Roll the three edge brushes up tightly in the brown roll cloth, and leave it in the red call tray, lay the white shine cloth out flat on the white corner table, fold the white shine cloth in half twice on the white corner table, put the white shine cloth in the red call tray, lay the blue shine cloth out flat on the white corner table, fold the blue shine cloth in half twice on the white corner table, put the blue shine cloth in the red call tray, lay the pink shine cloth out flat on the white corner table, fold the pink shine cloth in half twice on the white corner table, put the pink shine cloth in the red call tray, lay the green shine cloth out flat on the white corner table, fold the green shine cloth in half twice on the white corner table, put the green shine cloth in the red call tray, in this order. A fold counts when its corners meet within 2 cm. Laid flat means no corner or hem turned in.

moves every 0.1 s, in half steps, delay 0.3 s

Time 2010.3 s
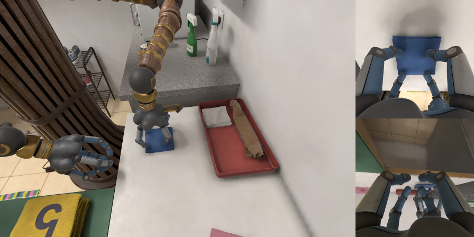C547 R427637323564574519531452582036t500472679i527500679m500528679r473500679e289565267 L471640354499600500579501438083t500552679i551500679m500449678r448500679e491538451

hold
L498492502
L498486502
L500482502
L500480502
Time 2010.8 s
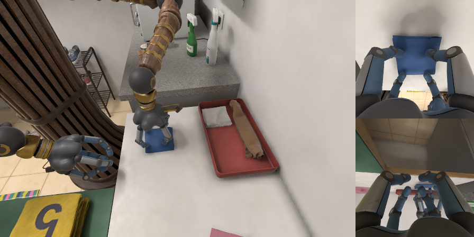C547 R427637323564574519531452582036t500472679i527500679m500528679r473500679e289565267 L471640354499600500579501439083t500552679i551500679m500449678r448500679e491538451

L500482502
L500486502e502486500
L502492502t500496499i495500499m500504499r505500499
L508494501500504498500t500499500i499500500m500500501r501500500
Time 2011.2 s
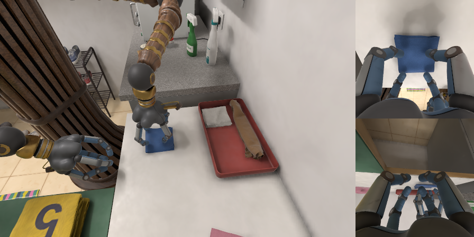C547 R427637323564574519531452582036t500472679i527500679m500528679r473500679e289565267 L472636354500600500579501439083t500552679i551500679m500449678r448500679e492536452

L514496501498506498500t500497499i496500499m500504499r504500499
L516498501498506500500t500501501i502500501m500499501r499500501
L516498501500506500500
L512496499500506498500
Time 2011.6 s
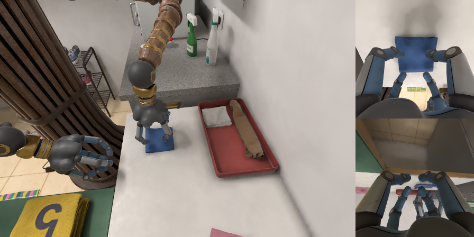C547 R427637323564574519531452582036t500472679i527500679m500528679r473500679e289565267 L474635354500600500578500437080t500549678i549500678m500450679r450500678e492534452

L506498500t500501500
L500498502
hold
hold
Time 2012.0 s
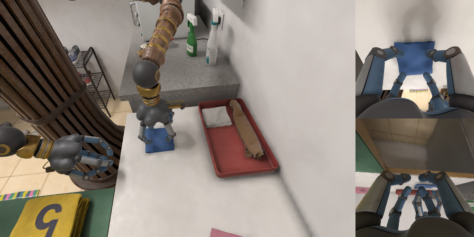C547 R427637323564574519531452582036t500472679i527500679m500528679r473500679e289565267 L476635353501600500575499434081t500550679i551500679m500450679r449500679e492534452

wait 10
L498504502t500499500i499500500r501500500
L496508502
L494512502500500502500
L494514502
L494516500
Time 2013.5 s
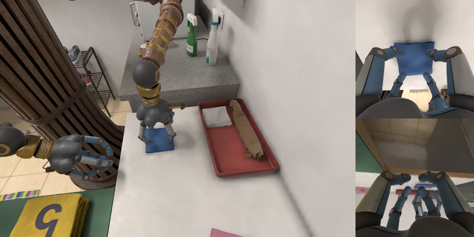C547 R427637323564574519531452582036t500472679i527500679m500528679r473500679e289565267 L476636353501600500575499434081t500551679i550500679m500450679r450500679e492534452

L494514500
L494512502
L496510504
L498510504500500500500
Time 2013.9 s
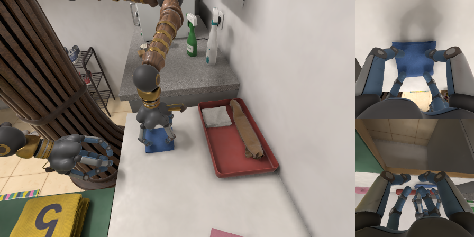C547 R427637323564574519531453582036t500472679i527500679m500528679r473500679e289565267 L475639353500600500575500434081t500550679i550500679m500450679r450500679e491537451

L498510502
L498506502
L498504502
Lm499501500
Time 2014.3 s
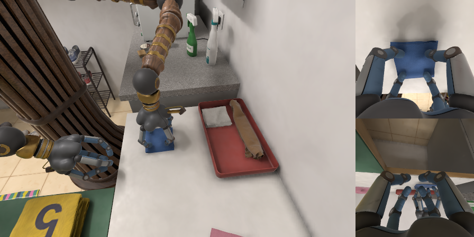C547 R427637323564574519531453582036t500472679i527500679m500528679r473500679e289565267 L475642353500600500575500434081t500550679i550500679m500450679r450500679e491539451

L498504502500498500500i500501500
L496504500500486500500e497502490
L494504498500474500500
L494504498500470500500r499500500
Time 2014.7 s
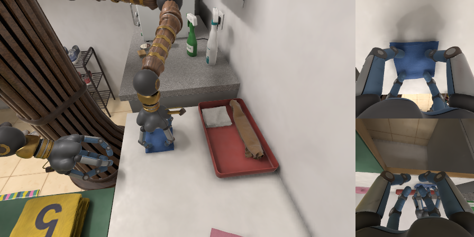C547 R427637323564574519531452582036t500472679i527500679m500528679r473500679e289565267 L474642353499600500576500435080t500550679i550500679m500450679r451500679e491539451

L492502499500468500500m499500500
L492504499500468500500i500499500
L492504499500468500500m499499500e497508490
L492502499500468500500e497506490
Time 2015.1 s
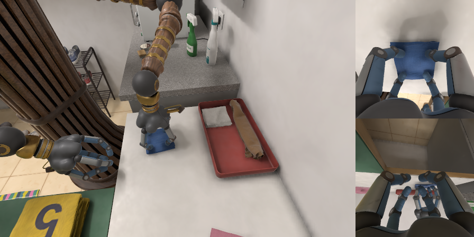C547 R427637323564574519531452582036t500472679i527500679m500528679r473500679e289564268 L474642352500600500588500452079t500550679i550501679m500451679r451500679e491540450

L492502499500468500500i501499500e498508494
L492504497500468500500i501499500r498500501e498508494
L492502497500468500500
L492502497500468500500
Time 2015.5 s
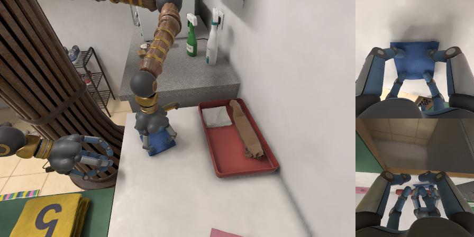C547 R427637323564574519531452582036t500472679i527500679m500528679r473500679e289564268 L472642351500600500597500475080t500550679i549500679m500451679r451500679e490541449

L492504499498468500500i500499500m499498500
L492502499500468500500
L492502499500468500500
L492504497500468500500r498501500e498506494
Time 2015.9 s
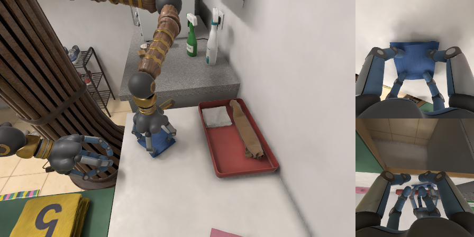C547 R427637323564574519531452582036t500472679i527500679m500528679r473500679e289565267 L471642350500600500600500499080t500550679i550500679m500451679r451500679e490543449

L492502499500468500500m500499501
L492502499500468500500
L492502497500468500500
L492502497500468500500
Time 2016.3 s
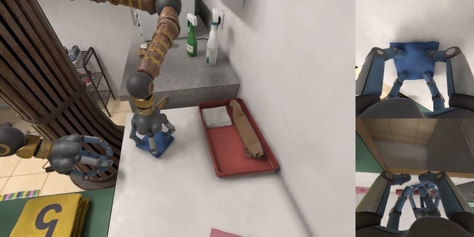C547 R427637323564574519531452582036t500472679i527500679m500528679r473500679e289565267 L470642349500600500597500523080t500550679i550500679m500450678r450500679e490544448

L492502499500466500500
L494502498500466500500e498506496
L494504498500468500500i501500501r499499501
L494504496500468500500
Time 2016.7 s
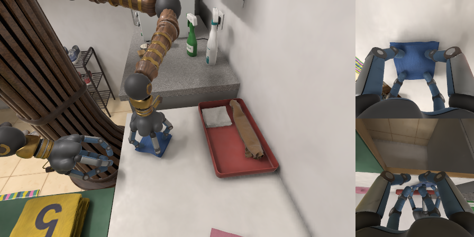C547 R427637323564574519531452582036t500472679i527500679m500528679r473500679e289565267 L469642348500600500589500546080t500550679i550500679m500450679r450501679e489546448

L492502497500468500500
L492502499500468500500
L494504498500470500500r499500500
L494504500500482500500
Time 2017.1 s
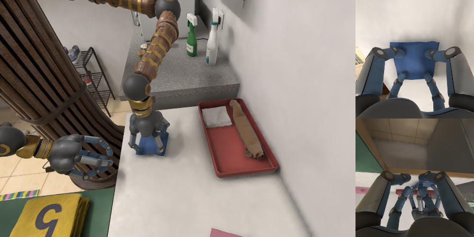C547 R427637323564574519531452582036t500472679i527500679m500528679r473500679e289565267 L468642347500600500575500566080t500550679i550500679m500450679r450500679e488548447

hold
Lm499499501
hold
L498502502500498500500
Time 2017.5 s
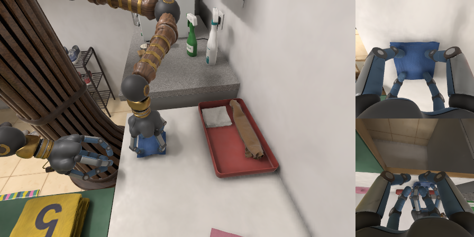C547 R427637323564574519531452582036t500472679i527500679m500528679r473500679e289565267 L467642347500600500565500576080t500550679i550500679m500450679r450500679e488549447

L496502500500486500500e497502492
L492504499500474498500r499501500
L492504497500468498500i500499500m498499500
L492502497500468500500
L494504496500468500500m498498500
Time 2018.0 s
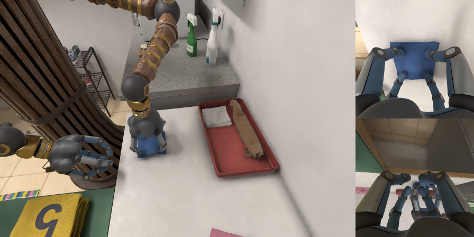C547 R427637323564574519531452582036t500472679i527500679m500528679r473500679e289565267 L466642346500600500557500582079t500550679i550500679m500451679r450500679e488549446

L492504499500468500500m499498500e495510492
Re509492491 L492502499500468500500e497506492
Re513486485 L492502497500468498500r500500501e495508492
L492502497500466500500i501500500m500498501e496510494
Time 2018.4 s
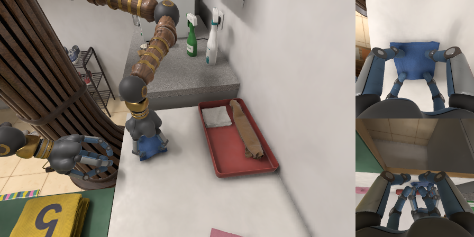C547 R427637323564574519531452582036t500472679i527500679m500528679r473500679e289565267 L465642345500600500536500593079t500550679i549500679m499451679r450500679e487552446

L492502499500468500500
Re509490491 L494504498500468500500t500501500r500499500
L492504499500468500500i502500500
Re509488489 L494502498500468500500
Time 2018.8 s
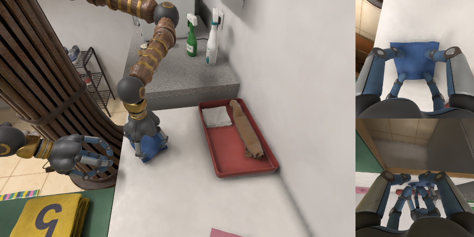C547 R427637323564574519531453582036t500472679i527500679m500528679r473500679e290563266 L464642344500600500512500599080t500550679i549500679m500450679r450500679e486553445

L494502496500468500500
L492504497500468500500
Rt500498500i503500500m500503500r497500500 L492502499500468500500
Rt500496500i504500500m500504500r496500500e507494493 L494502498500468500500r499501500
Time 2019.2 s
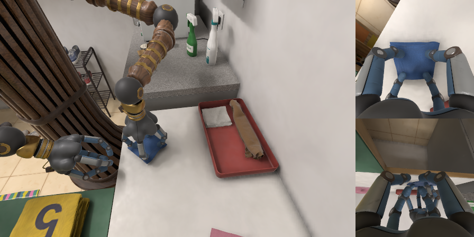C547 R427637323564574519531453582036t500472679i527500679m500528679r473500679e291561264 L463642343500600500488500599080t500550679i550500679m500450679r450499679e485556444

R496500504i504500500e511490491 L494504498500468500500
R496504506e511490491 L494504498500466500500
R495506510e509494493 L492502499500466500500i501499501
R493506513e508498495 L492502499500468500500
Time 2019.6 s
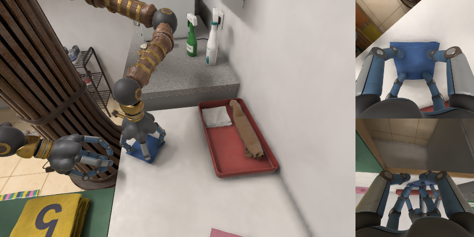C547 R427637323564574519531453582042t500469679i530500679m500531679r469500679e292560263 L462642342500600500465500594080t500550679i550500678m500450679r450500679e484559444

R493506515e506500496 L494504498500468500500i500499501
R491508515500502500500e506502498 L494502496500468500500
R491510517e506504498 L492502497500468500500
R491512517500500498500e506504500 L492504497500468500500
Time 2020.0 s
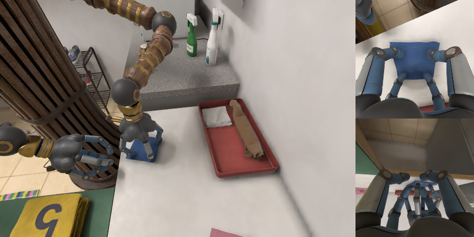C547 R426638325564574519531452582043t500468679i532500679m500531679r469500679e293559263 L461642341500600500443500582080t500550679i550500679m500450679r450500679e483561443

R491512517e504504500 L492504499500470500500
R491510517e506504500 L490502499502482500500
R489510519500502500500e506506500 L488502499
R491510517e504506500 L484504499500498500500i502500500
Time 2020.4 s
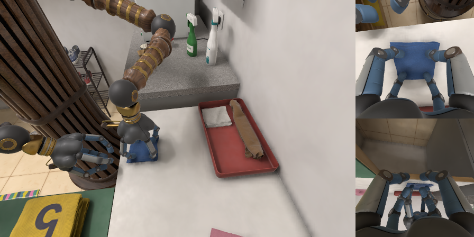C547 R424641328565574518531452582043t500468679i532500679m500531679r469500679e293560263 L459642340500600499425500566080t500550679i549500679m500450679r450500679e482563442

R491510515e506504500 L478504500m500499500
R491508513e508500495 L474502500
R493508513e509498491 L474502498i502501500m501499500
R495506508e511496493 L474504498i502501500m501500500r500500499
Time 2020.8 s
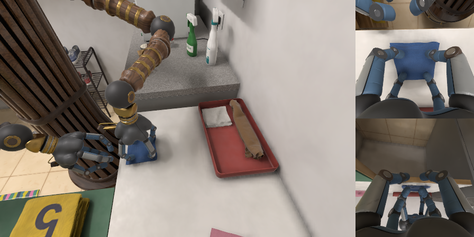C547 R423644331566573517532452582043t500468679i532500679m500531679r469500679e294562264 L457642340500600500423500564081t500550679i549499679m499449679r450500679e481564441

R496504506e511494491 L474502498r501500500
Re509496493 L474502500i503502501
R498498504500500498500e506496496 L478502500
L482502499t500501501
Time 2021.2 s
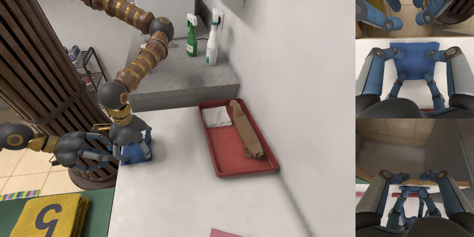C547 R421645333565574517532452582043t500468679i532500679m500531679r469500679e295561263 L452642339500600500423500564081t500550679i550499678m499450679r450500678e481565439

L486502501m501500501
hold
hold
Lr499500500
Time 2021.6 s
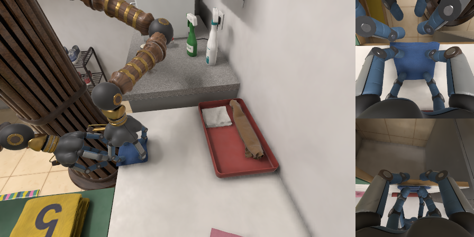C547 R421645333566573518531452582043t500468679i532500679m500531679r469500679e295561262 L448642338500600500423500564080t500550679i550500679m500450679r451500679e480565437

L496504502
Li501501501
hold
R500500502
Lt500501500
Li502500500m500499500
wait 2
R494498502e506492496 L494502502
R492498503e507486491 L490502503
R492498501e509484489 L490504503
R492500501e509484489 L490504503i501501501e499496492
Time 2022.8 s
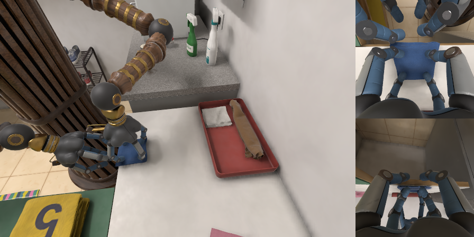C547 R421645333566573518532452582043t500468679i532500679m500531679r469500679e296561262 L448642338500600500423500564080t500550679i550500679m500450679r450500679e480565437

R492500501 L488502501
R492500503 L488502501m500501500
R492498503 L490504503
R494498502 L490504503
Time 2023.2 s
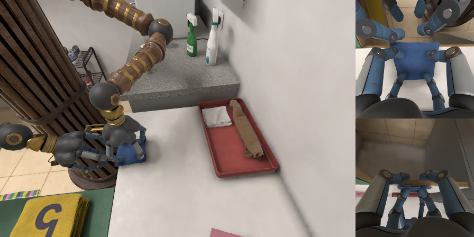C547 R420645333566573517531452582043t500468679i532500679m500531679r469500679e296558261 L447642338500600500423500564080t500549679i550500679m500450679r450500679e480565437

R496498500 Lt500502500
L496502502
L498496502
L498488504r500500501
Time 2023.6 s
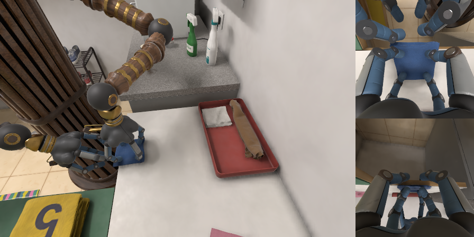C547 R419645333566573518532452582043t500468679i532500679m500531679r469500679e295557261 L445642338500600500423500564080t500550679i549500679m500450679r450500679e480565436

L498482504t500500501i502500500
L500478504t500499500i500500499r501500500
L500478504i499499499
L500480506500502500500t500497499i497499499m500501500r502500499
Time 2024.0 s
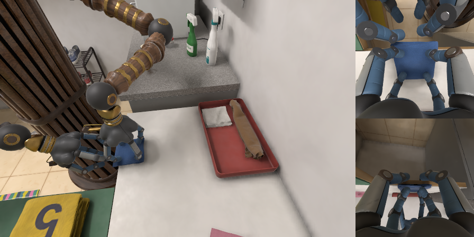C547 R419645333566573518532452582043t500468679i532500679m500531679r469500679e295557261 L445641338500600500423500564081t500551679i550501680m500451679r450500679e480564436

L499482514500512500500t500496499i495499499m500505499r506500498
L500484526498522498500t500498500i498500500m500502500r503500500
L501486532498528496500t500498499i497500499m500504499r504500499e516478523
L501484532498530498500t500493498i490500497m500510497r510500497e516478523
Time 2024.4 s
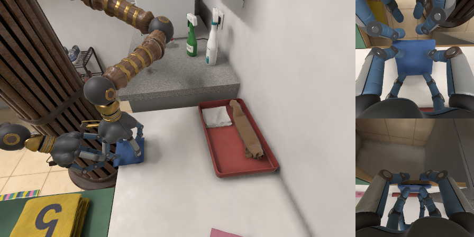C547 R419645333566573518532452582043t500468679i532500679m500531679r469500679e295557261 L445636339500600500425500566079t500549679i549500679m500451679r451500679e481562437

L499484532500530498500t500500501i501500500m500500501r499500500
R498500502 L501486534500528498500t500496500i494500499m500506499r506500499
L501484532500528498500t500502501i503500502m500498501r497500502
L501486532500530498500t500499500i500500501m500502500r500500501
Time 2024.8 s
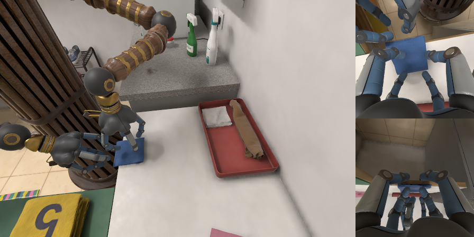C547 R419645333566573518531452582043t500468679i532500679m500531679r469500679e295557261 L445633345502600498440503580066t500544677i542500677m500458677r459500677e484558444

L499486532500530498500t500493498i491500498m500510497r509500498
L501486532498528498500t500497501i497500501m500502501r502500501e512476527
R502498504 L501484532498528498500t500497501i498500501e512474527
R506498506 L499486532500530498500t500499500i498500500m500501500r502500500e510480525
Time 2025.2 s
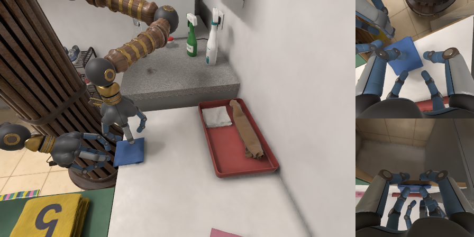C547 R419645333566573518532452582043t500468679i532500679m500531679r469500679e295557261 L446630352503600497460504592066t500544678i543500678m500459678r458500678e487555450

R508498505 L492490529504530496500t500499501i499500501m500499501r500500501
R508498505 L488494525505532492500t500497499i496500499m500504499r504500499
R506500506 L484498521507532489500t500494498i491500497m500509497r509500497
R507500507 L484498521507532489500t500499500i499500500m500499500r501500500
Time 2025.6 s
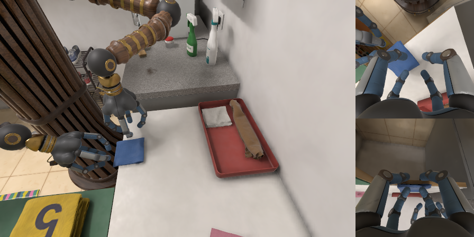C547 R420645333566573518531452582043t500468679i532500679m500531679r469500679e297558261 L446627359504600495482506598057t500539678i538500678m500463678r462500678e489550455

R507498507 L484500521507532489500t500498499i497500499m500502499r503500499
R506498506i501500500m500501500r499500500 L482498522507534489500t500502501i503500502m500497502r496500502
R508498505 L482498522507534489500t500500501i499500500m500500501r501500500e502472480
R508498505 L482500522507532491500t500496499i493500498m500507498r507500498e503472482
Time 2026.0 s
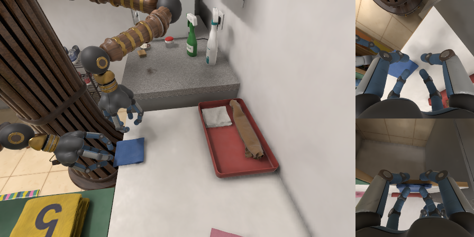C547 R422645334566573518532452582043t500468679i532500679m500531679r469500679e299560260 L443627363511599498507501600050t500536678i534500677m500466677r467500677e490546452

R506498506 L484500521507532491500t500498501i500500501m500500501r499500501
R506498506 L484498521507532489500t500497499i496500499m500505499r504500499
R509498507 L484498523507532489500t500501501i503500502m500497502r497500502
R509498507 L482498524507532489500t500499500i499500500m500501500r502500500
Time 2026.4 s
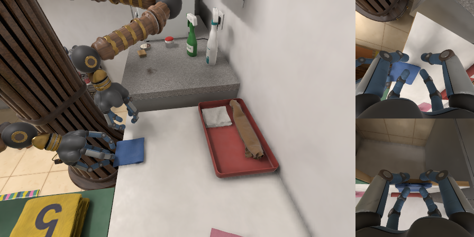C547 R423645335566573518532452582044t500468679i532500679m500532679r468500679e301561260 L439627367518598499533495594046t500534678i531500677m500468677r469500677e490540448

R506498506 L482500522507532489500t500495499i493500498m500506498r507500498
R506498506500502502500 L482500522505530490500t500500501i500501500m500500501r501500500
R506500506 L479502518503524488500t500497499i495500498m500506498r505500498
R508500505500500500500t500499500 L477504514503516484500t500502501i505500502m500496502r495500502e488490453
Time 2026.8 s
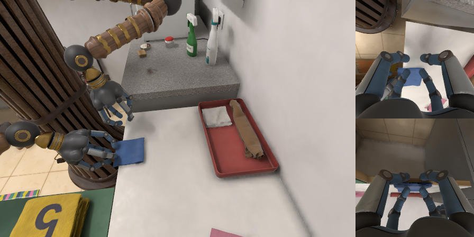C547 R425645336566573518531452582044t500468679i532500679m500532679r468500679e303563259 L436627372526597499554486583046t500533678i532500678m500468678r469500678e490536443

R508498505 L477506512501510484500e484492447
R506498506 L477506510501510484500e484500451
R504498506 L477506512501510484500
L477506514501510484500
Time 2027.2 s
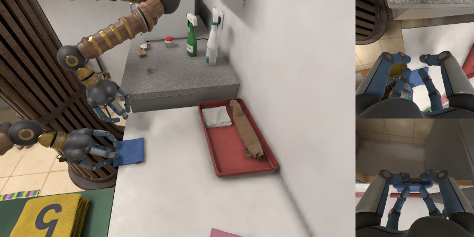C547 R427645336566573517532452581045t500468679i532500679m500532679r468500679e306564259 L432628375536593496565478572041t500531678i530500677m500471678r471500677e487533435

L477506514501512482500
L477506512501512482500
L477506512499510484500e467486434
L477506512499510484500e460474425
